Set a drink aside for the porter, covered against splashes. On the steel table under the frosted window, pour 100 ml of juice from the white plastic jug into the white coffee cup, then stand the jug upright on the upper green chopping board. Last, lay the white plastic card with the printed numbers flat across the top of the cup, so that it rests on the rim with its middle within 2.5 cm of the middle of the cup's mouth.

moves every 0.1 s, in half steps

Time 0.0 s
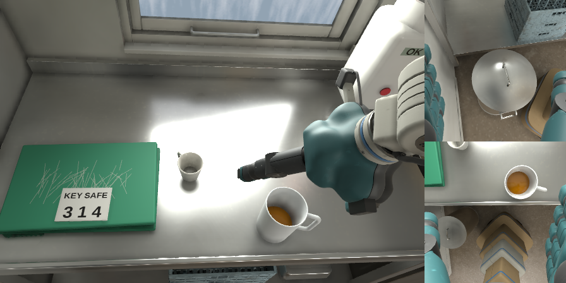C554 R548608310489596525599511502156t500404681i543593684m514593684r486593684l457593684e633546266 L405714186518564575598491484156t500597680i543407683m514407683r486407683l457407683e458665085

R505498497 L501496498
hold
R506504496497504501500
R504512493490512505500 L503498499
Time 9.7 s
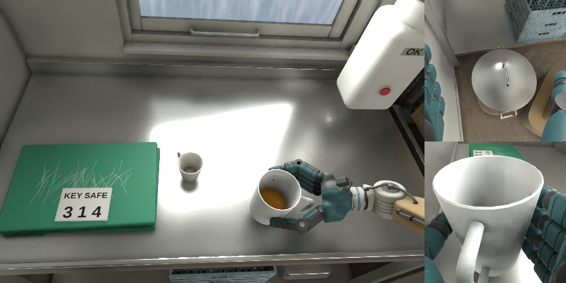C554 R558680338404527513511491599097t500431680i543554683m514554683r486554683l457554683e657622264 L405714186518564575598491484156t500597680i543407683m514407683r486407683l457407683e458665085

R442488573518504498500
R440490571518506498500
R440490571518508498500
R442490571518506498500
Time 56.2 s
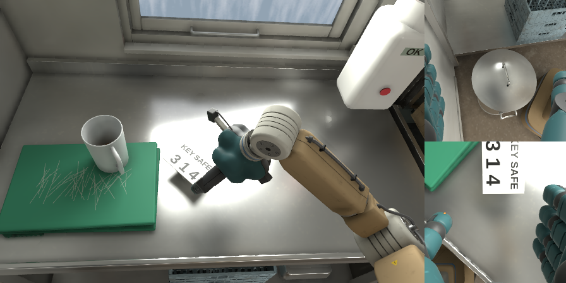C554 R518661344473593525568500573121t500425680i543572684m514572684r486572684l457572684e600640293 L405714186518564575598491484156t500597680i543407683m514407683r486407683l457407683e458665084

done
